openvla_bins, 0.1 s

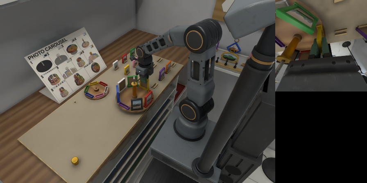R 38 -69 1034, 0 73 69, 60 -55 58, 9. Base. Camera 770, -1 -72 -69

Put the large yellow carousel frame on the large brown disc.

128 128 128 128 128 128 73 128 128 128
